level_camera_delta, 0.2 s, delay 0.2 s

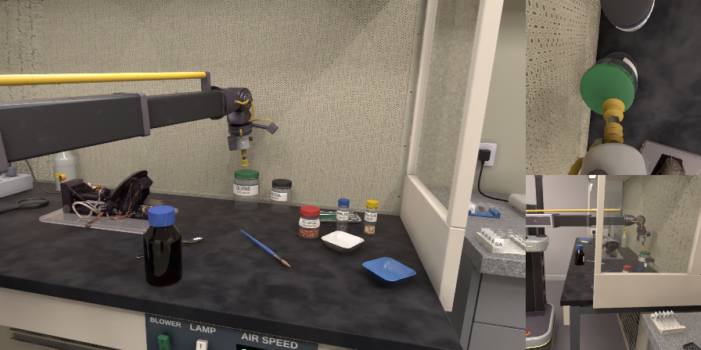R -48 201 1009, 12 98 19, 18 16 -97, 40. Camera 337, 1 22 97, 100 -3 0

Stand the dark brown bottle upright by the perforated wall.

R472464408532500479500
